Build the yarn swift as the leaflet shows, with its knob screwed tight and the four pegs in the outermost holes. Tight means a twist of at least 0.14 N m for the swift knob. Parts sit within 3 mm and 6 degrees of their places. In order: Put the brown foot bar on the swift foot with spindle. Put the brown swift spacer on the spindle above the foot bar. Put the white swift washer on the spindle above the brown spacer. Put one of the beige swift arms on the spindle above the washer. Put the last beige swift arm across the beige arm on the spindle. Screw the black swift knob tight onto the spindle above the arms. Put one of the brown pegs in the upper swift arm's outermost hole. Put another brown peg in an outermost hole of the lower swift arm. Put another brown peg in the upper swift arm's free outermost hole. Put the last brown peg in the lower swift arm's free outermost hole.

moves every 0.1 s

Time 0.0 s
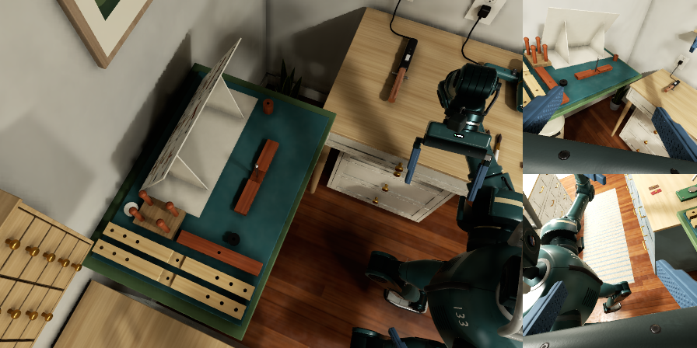C568 R581693319479558422407512534110e617724397 L539702249470533590594496533110e552747158

hold
R500499500 L500499500
R500495500e500495500 L500495500e500495500
R500489500e500489500 L500489500e500489500
R500484500e500483500 L500483500e501483499
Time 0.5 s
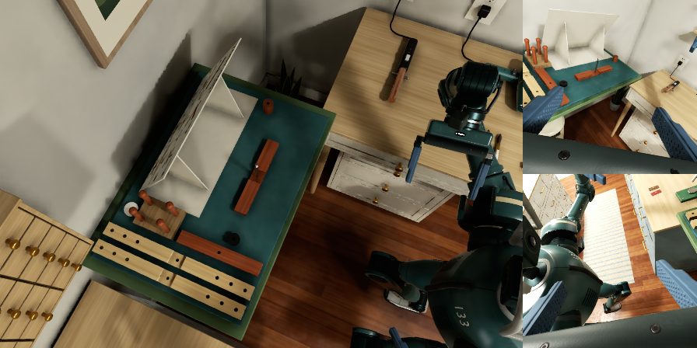C568 R581691319479558422407512534110e616722396 L539699249470533590594496533110e552744159

R500479500e500479500 L500479500e500479500
R500475500e499476499 L500475500e498476502
R500474500e498476498 L500474500e496476503
R500478500e498479499 L500479500e498480502
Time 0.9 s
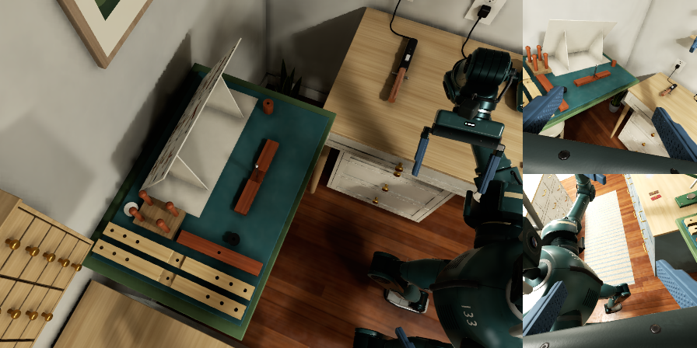C568 R581681319479559422407512534110e616712396 L539689249470533590594496533110e551735159

R500479500e499479500 L500479500e499479501
R500479500e501478500 L500478500e500478500
R500480500e501479500 L500479500e500479500
R500479500e500479500 L500480500e500480500
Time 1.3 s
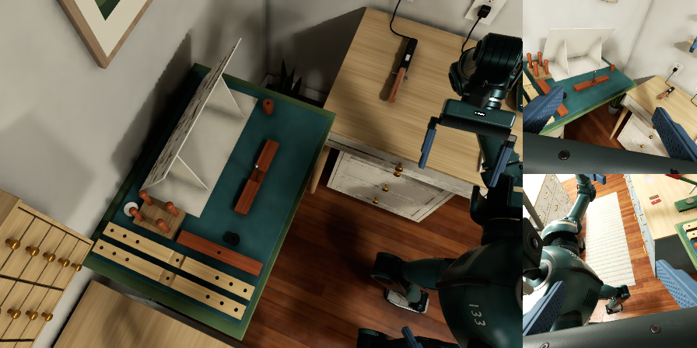C568 R581672319479559422407512534110e616703396 L539680249470533590594496533110e551726160

R500480500e500480500 L500480500e501480499
R500480500e500480500 L500480500e501480499
R500480500e500480500 L500480500e500480500
R500480500e500479500 L500480500e500480500
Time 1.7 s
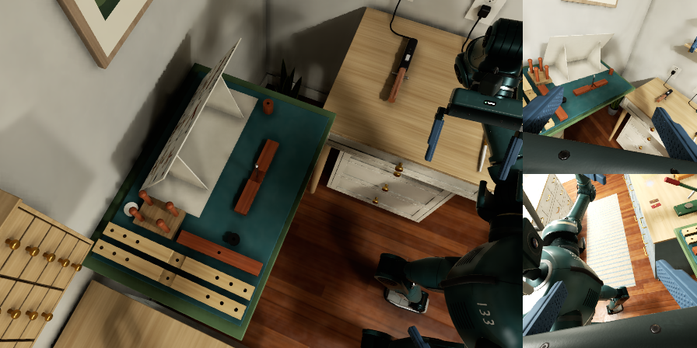C568 R581663319479558422407512534110e616695396 L539672249470533590594496533110e551717160

R500479500e500479500 L500479500e500479500
R500479500e500479500 L500479500e500479500
R500479500e500479500 L500479500e500479500
R500480500e500480500 L500480500e501480499
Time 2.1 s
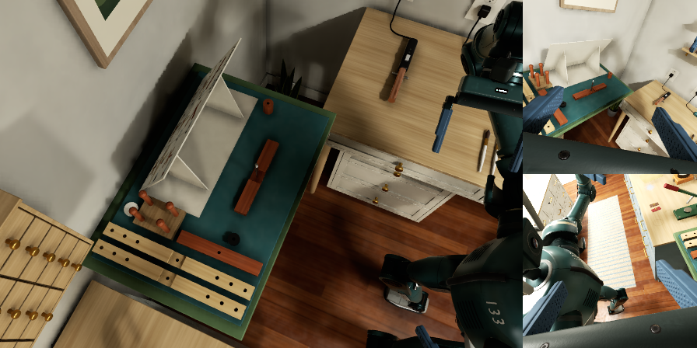C568 R581655319479559422407512534110e616686396 L539663249470533590594496533110e551709160

R500481500e500481500 L500481500e501481499
R500481500e500481500 L500481500e500481500
R500481500e500481500 L500481500e500481500
R500482500e500481500 L500481500e500481500
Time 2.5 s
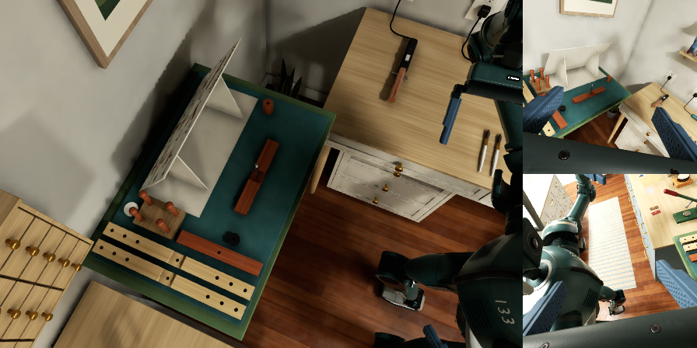C568 R581647319479559422407512534110e616678396 L539655249470533590594496533110e551700159

R500483500e501482501 L500482500e501482499
R500485500e503483502 L500486500e504484496
R500490500e503488502 L500491500e504489496
hold
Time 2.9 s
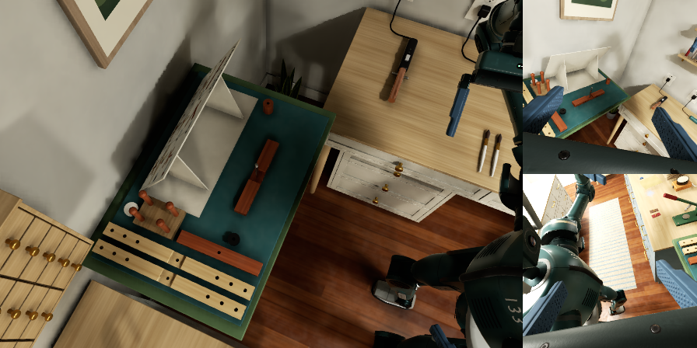C568 R581640319479559422407512534110e617671397 L539649249470533590594496533110e552694158

hold
hold
hold
hold
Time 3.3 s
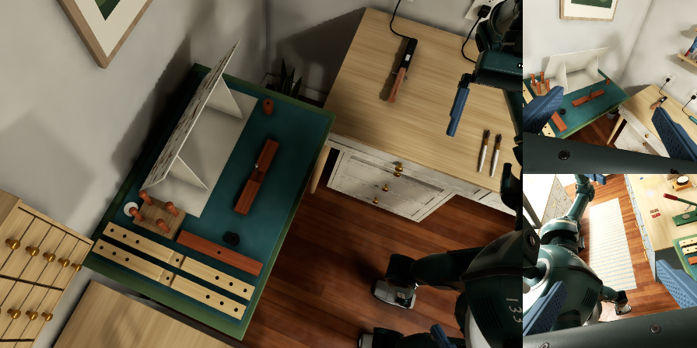C568 R581640319479558422407512534110e617671397 L539649249470533590594496533110e552694158

B502498500
B509493499
B519485497
B529477496
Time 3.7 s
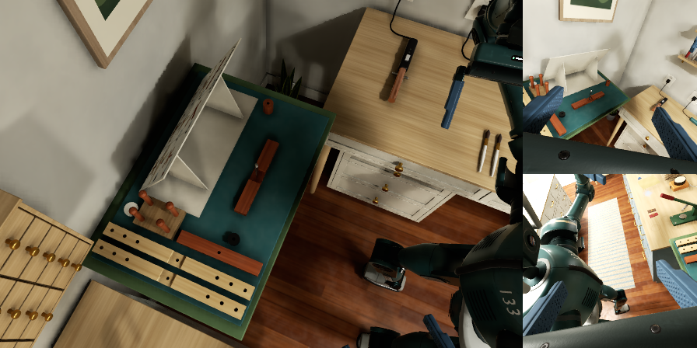C568 R578640324478559422407512535110e615671400 L536649254471533590595496532110e549694162

B536470495
B539468494
B540467494
B537470495
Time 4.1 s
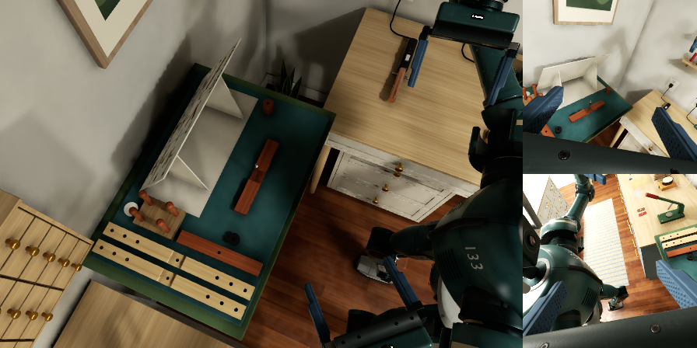C568 R567640344477559422408512536110e606671418 L524649274472533590595496531110e536694181

B533473496
B525480496
B515488498
hold
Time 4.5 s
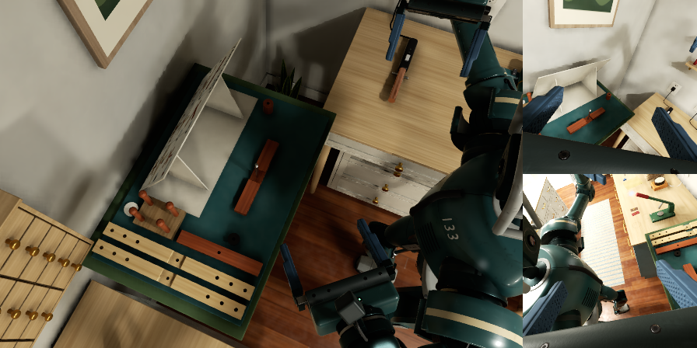C568 R561641355477558422408512537110e599671430 L517649286473533590595496530110e528694194

hold
hold
hold
hold
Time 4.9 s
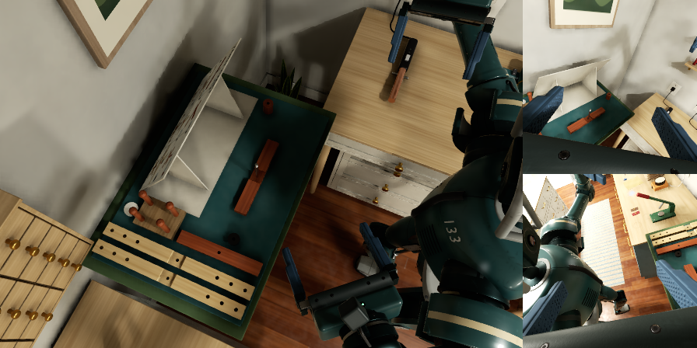C568 R561640354476558422408512537110e599671430 L517649285473533590595496530110e528694194

hold
hold
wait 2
R489505505501504499500 L500500500500500500460
R478511509502509497500 L500500500500500500460
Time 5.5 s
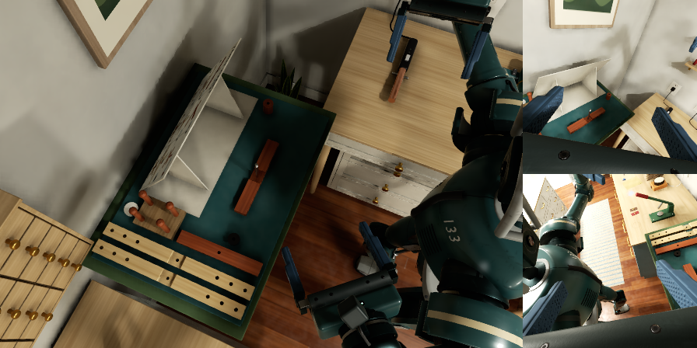C568 R560641354475559423409512539110e599671430 L517649285473533590595496530110e528694194

R466517515503514495500 L500500500500500500460
R457521519504518494500 L500500500500500500460
R452524521505520493500 L500500500500500500460
R451524521506520493500 L500500500500500500467
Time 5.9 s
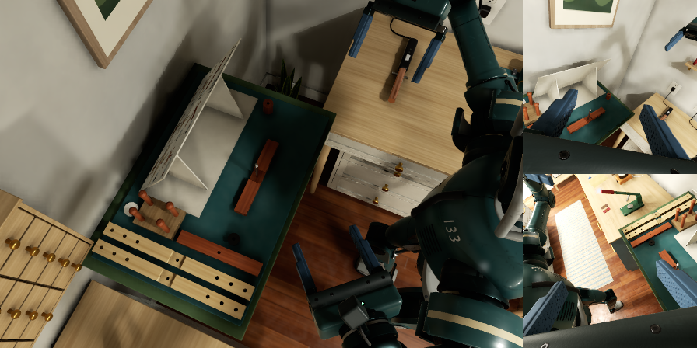C568 R543649361463566434422517560110e598672430 L517649285473533590595496530074e528694194

R451524521506520493500
R451524522505521493500
R452524522505521493500e487494494
R452524523505521494500e484493492
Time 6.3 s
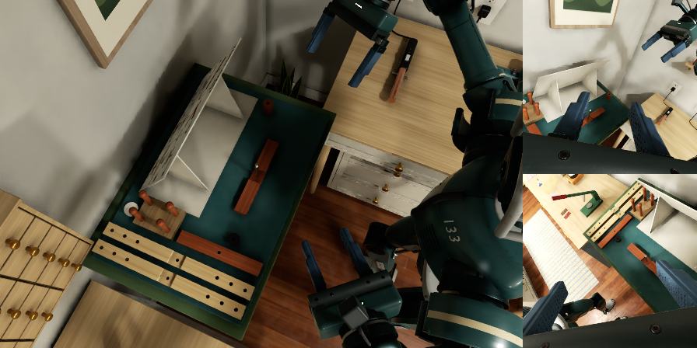C568 R522660369454575452445518581110e592670427 L517649285473533590595496530050e528694194

R452523523506521494500e481493490
R452524523506521493500e478493488
R452524522506521493500 L499500500
R453524522505521494500
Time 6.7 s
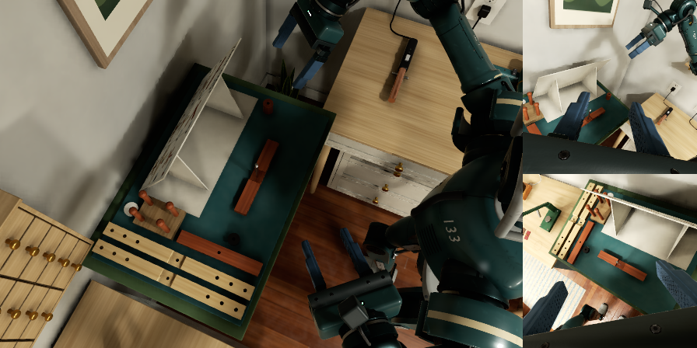C568 R502669378451583473473515595110e583667422 L517649285473533590595496530050e528694194

R453523522505521494500
R454523523506521494500
R454523522506521493500
R455523521505520494500
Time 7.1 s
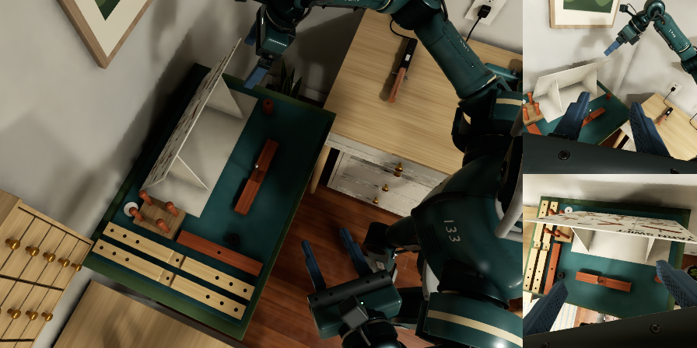C568 R482679387454589494504509600110e570665412 L517649285473533590595496530050e528694194

R459520519505518494500
R465518517505516495500
R473513513504513497500
R480509509503509498500
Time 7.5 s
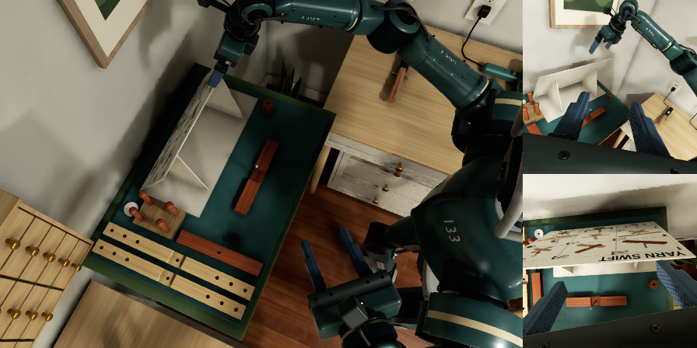C568 R467687393462592509527501596110e557665396 L517649285473533590595496530050e528694194

R490504505
hold
hold
hold
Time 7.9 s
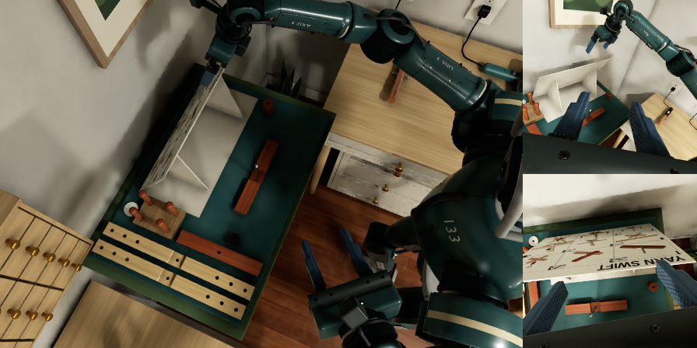C568 R465688395463592512530500595110e555665392 L517649285473533590595496530050e528694194

R499500499500501500500
L500500501500501500500
R500500499500500500500 L502499503501503501500
L505498507502505501500e499500501
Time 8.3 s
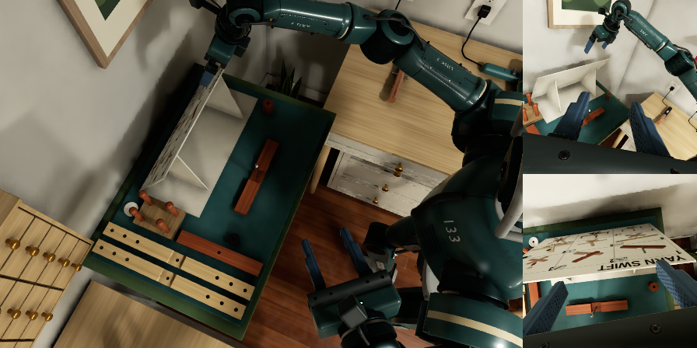C568 R464688394463592512531500595110e555665392 L518649285474532591596496528050e527694194

L508497511504508502500e500502500
R500499500 L510496514506510502500e499504501
L512495516508513503500e498505503
L514492517509515503500e497505503
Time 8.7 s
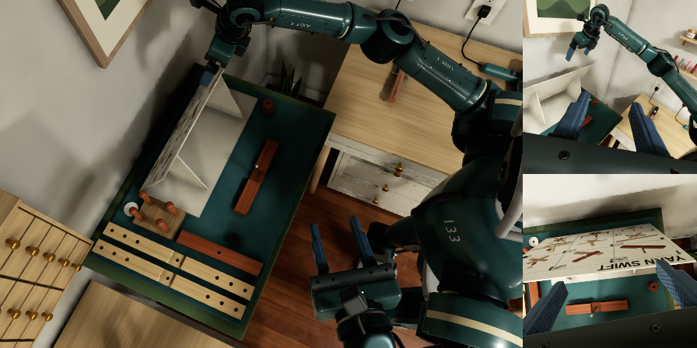C568 R464688394463592512531500595110e555665391 L522647291487525596599498514050e527695195

L514489517512515503500e496507505
L514486518515515502500e496507505
L512484517518514501500e497507505
L508480514521513500500e497509505
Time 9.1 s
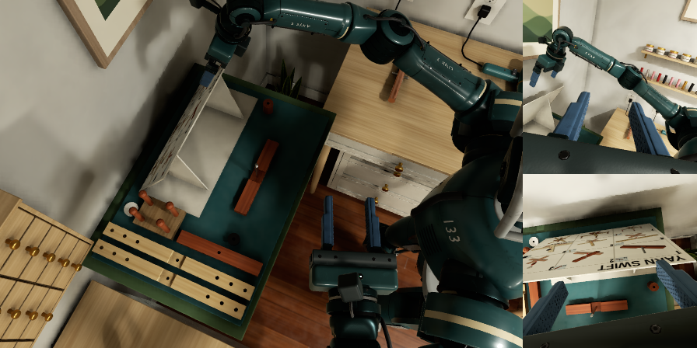C568 R464688394463592512531500595110e555665391 L527641299508504600600501492050e525698197

L502478511523510498500e497511505
L495477509524506496500e496512507
L486478507525502494500e496513507
L476481505525497492500e497513507
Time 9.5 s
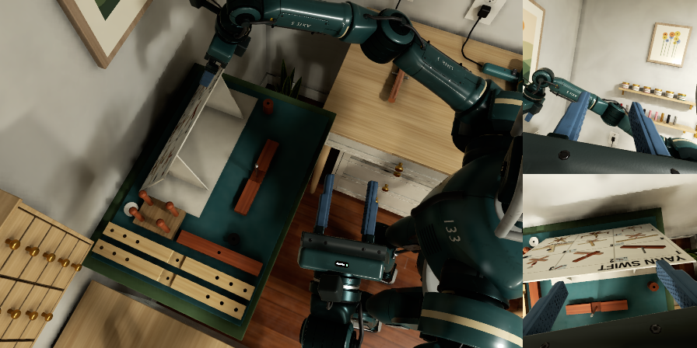C568 R464688395463592512531500595110e555665392 L525632303518470594598502482050e523702199

L464486504524492489500e497514508
L454493504521487487500e497514508
L444505504517482484500
L437518504512477481500e499515507
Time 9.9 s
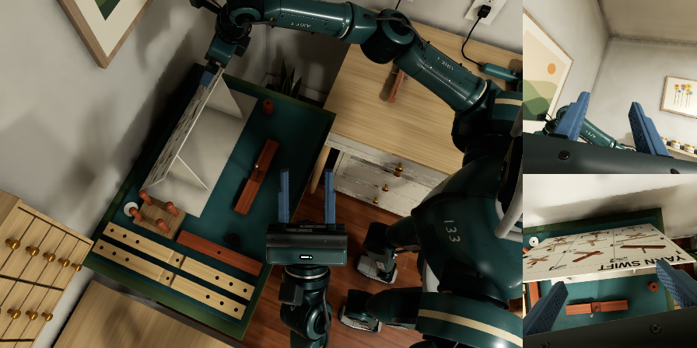C568 R464688394463592512531500595110e555665391 L507628304495441581599488498050e522709203

L434532504506475480500e500515506
R500500500 L434547505499474478500e500515507
L437562505493473477500e501515506
L444575505486474477500e502516505
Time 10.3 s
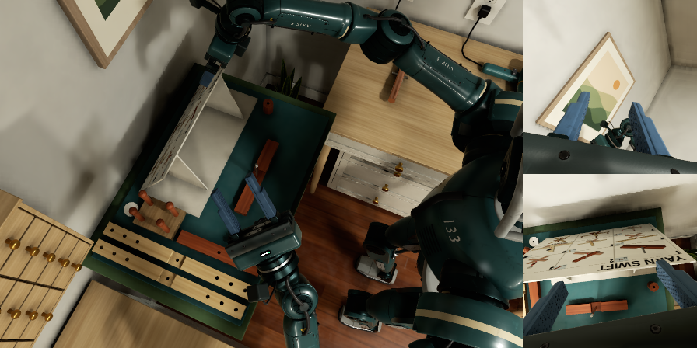C568 R464688395463592512531500595110e555665391 L479646305449448569586459532050e522715206

L453585503481476477500e502514505
L465591501477480477500e502512506
L477595499473483477500e502513506
L489592497471487479500e503514505
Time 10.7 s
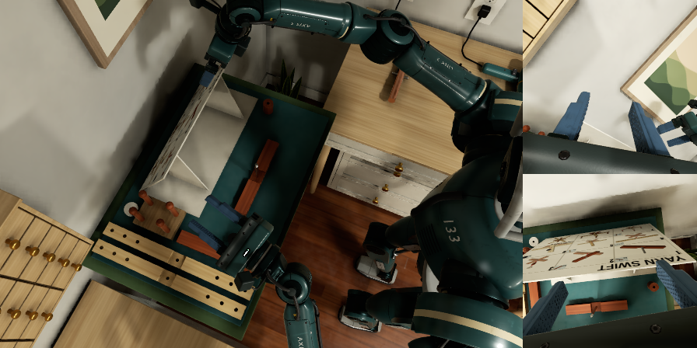C568 R464688395463592512531500595110e555665391 L463684305419491558554452569050e523721208

L500590494470491480500e503512506
L508585492470494480500e503511505
L514576490471498482500e503510505
L519567489473500483500e502509504
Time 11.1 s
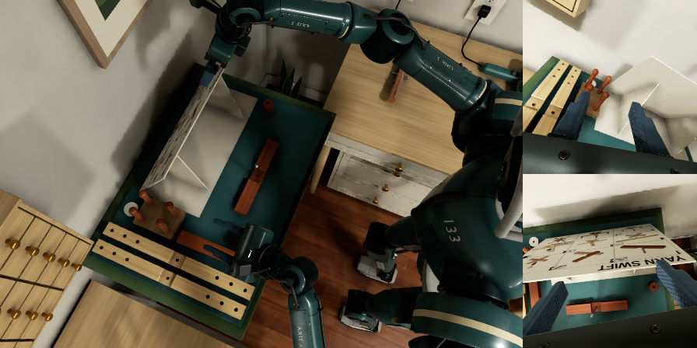C568 R464688394463592512531500595110e555665392 L465719303418536544536473589050e525727210

L521558487476501485500e502508503
L520546488480503487500e502507503
L519537490483503489500e502506503
L516529491486503491500e502505503
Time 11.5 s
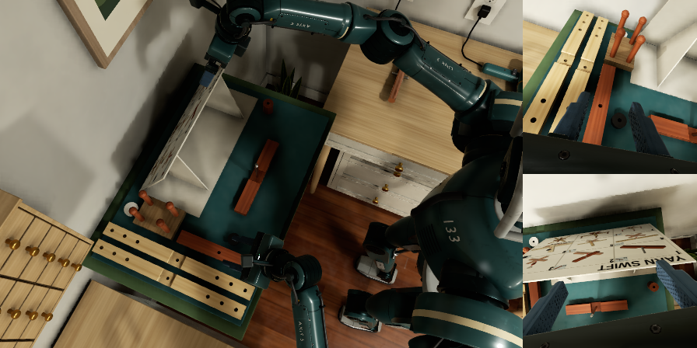C568 R464688394463592512531500595110e555665391 L474740298429563531536493593050e526730211

L512520493490502494500
L507512496494501496500
hold
L501501500
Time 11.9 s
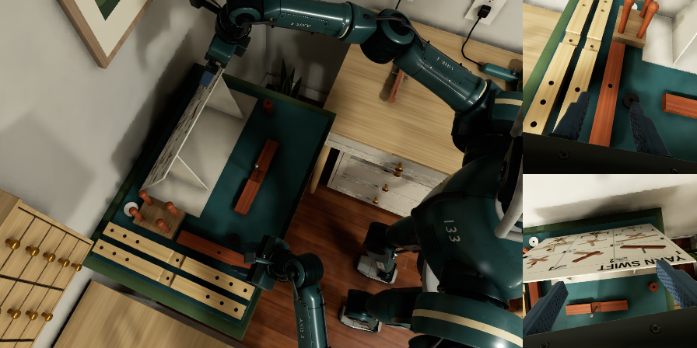C568 R464688395463592512531500595110e555665392 L478746296435571526537500593050e526730211

hold
hold
L497508501
L494518504500501500500
L492529506
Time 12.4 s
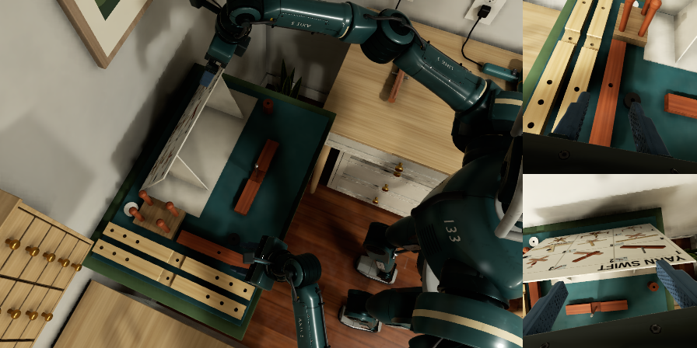C568 R464688395463592512531500595110e555665392 L476750297435571527538500593050e527731211

L491535507500501501500
L493535506
L495530504500501500500
L497524502
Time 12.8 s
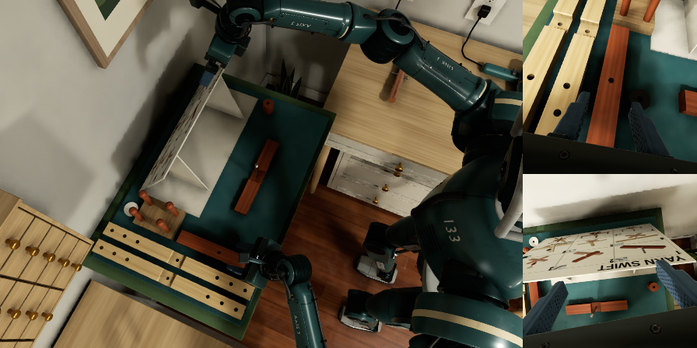C568 R464688395463592512531500595110e555665392 L473764299435571527539500592050e529736213

L500519501
L501516500
L501514500
L500508500
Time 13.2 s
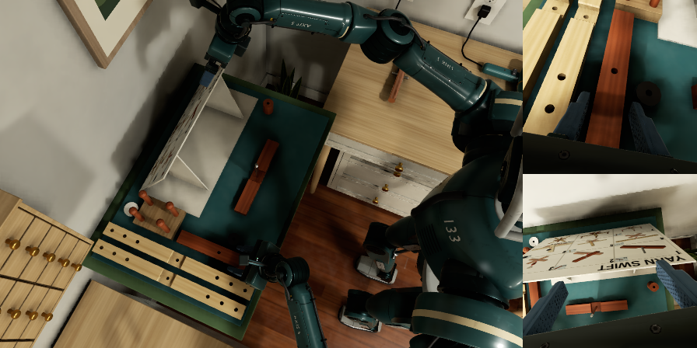C568 R464688395463592512531500595110e555665392 L473771299435571527539500592050e531738213

hold
hold
L500500500500500500460
L500500500500500500460
L500500500500500500460
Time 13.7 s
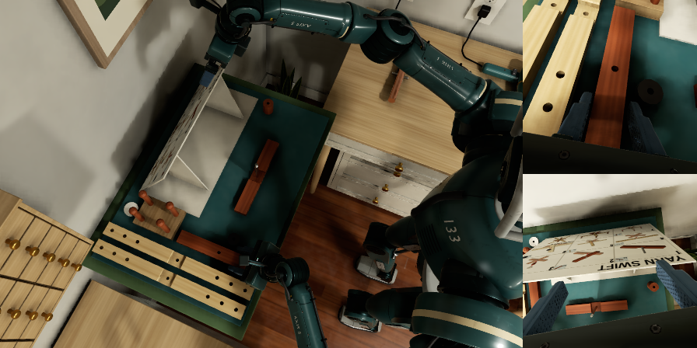C568 R464688395463592512531500595110e555665392 L473772299435571527539500592040e531738213

L500500500500500500460
hold
hold
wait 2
R505508502500499501460 L500488500
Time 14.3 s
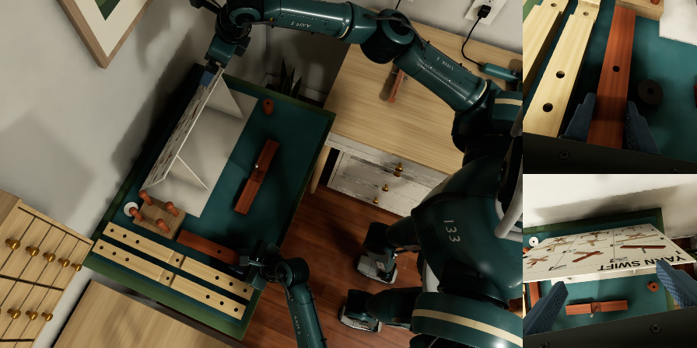C568 R465688394463592512531500595110e555665392 L473771299435571527539500592035e531738213

R512518504500498503460 L502475500
R520530508501497505460 L509462498e495492497
R525537509501496506460 L519456496
R527540508501495506460 L526454497
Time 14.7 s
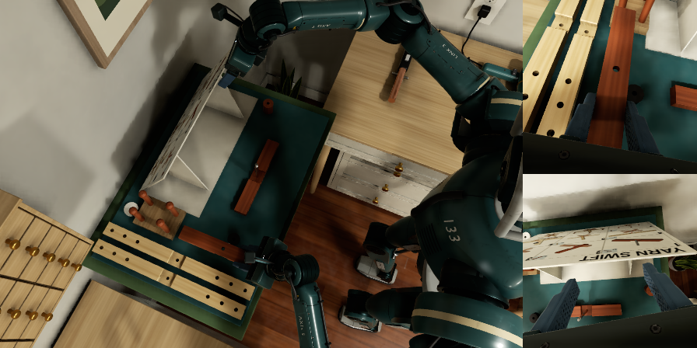C568 R473701398455589512526501596075e565672409 L478756298435571527539500592035e529735212

R528542508501495507500 L529456504501499500500
R526543509501495507500 L528466522
R524543511500495507500 L524477539
R522545513501495507500 L518486551
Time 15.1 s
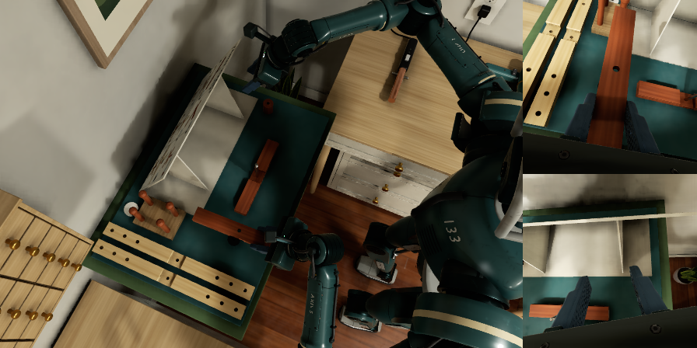C568 R483719403445583509520502598049e580682425 L489743310435571527539500592035e522735223

R520545514501495507500e535519518 L513493554
R517544515501495507500e532518514 L511497555
R515545516502495507500 L510499554501500501500
R513546518502495507500 L509500551
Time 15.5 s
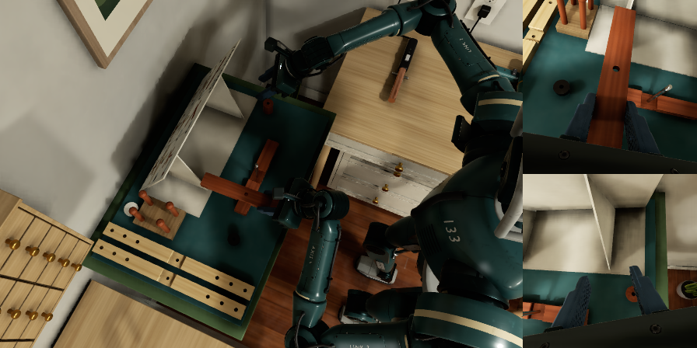C568 R490738410436577507512501599049e594691432 L492742332435571527538500592035e517736248

R511544517502495507500 L507500544
R508540515502496507500 L506500533
R504534511501497505500 L504500522e505500521
R499526507 L502500510
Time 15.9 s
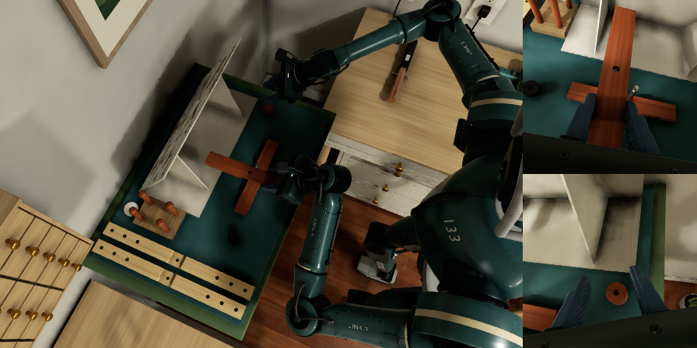C568 R492754416430571505507500600049e601699433 L494742345435571527538500592035e518735263

R496519503500500501500
R496509500 L499500500
R498502500
L500500500
hold
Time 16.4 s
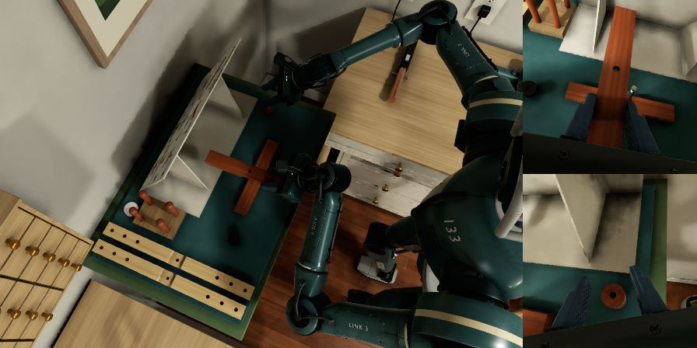C568 R491758416429571505507500600049e600701433 L494742346435570528538499592035e518735263

L501500501
L504502509
L508504518499501500500
L510508522
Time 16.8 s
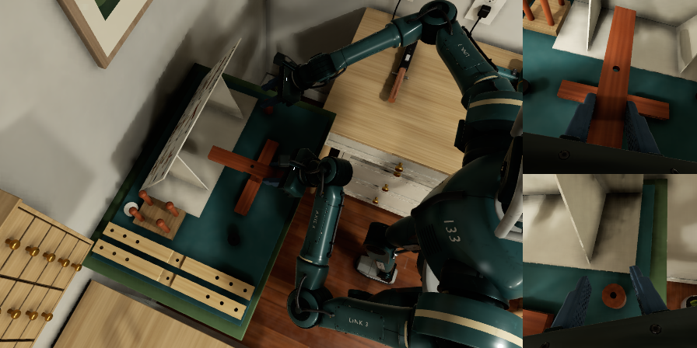C568 R491757416429571505507500600049e600701433 L496743350435571527539500592035e519735267

L509511520
L506513511500501500500
L502513504
L500509500
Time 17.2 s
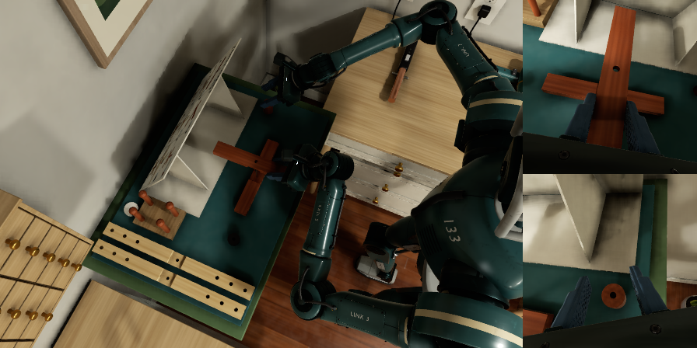C568 R491757416429571505507500600049e600701433 L498749355435571528540500592035e521736271

hold
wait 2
L500501500
L500504500
L500506500
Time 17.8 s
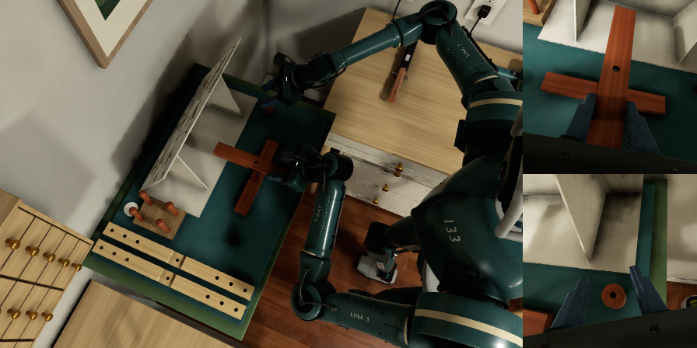C568 R491757416429571505507500600049e600701433 L498750355435571528540500592035e521737270

L500506500
L500499500
hold
hold
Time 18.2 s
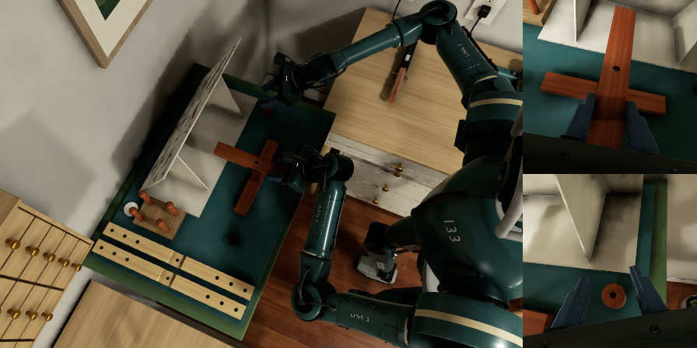C568 R491758416429571505507500600049e600701433 L498750355435571528540500592035e521737270

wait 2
L500500500
hold
L498500500
L499501500
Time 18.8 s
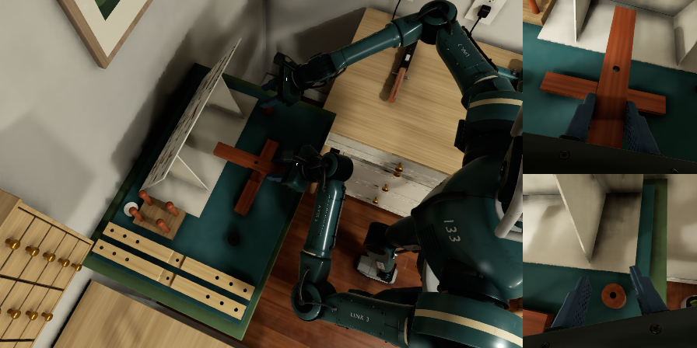C568 R491757416429571505507500600049e600701433 L497750355435571528540500592035e521737270

L502501498
hold
L501501502
L499502502
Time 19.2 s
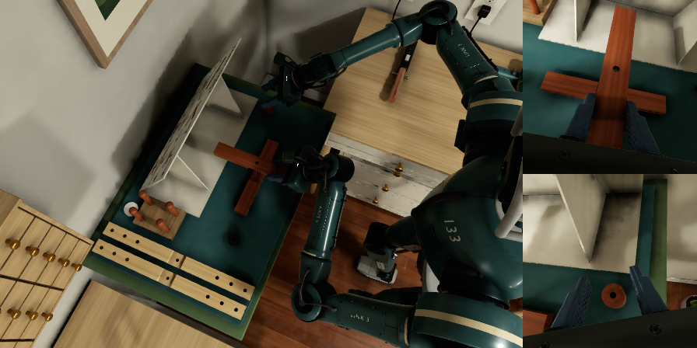C568 R491757416429571505507500600049e600701433 L498750355435571528540500592035e521737270

L498501499
L499500497
L502500500500500500500
hold
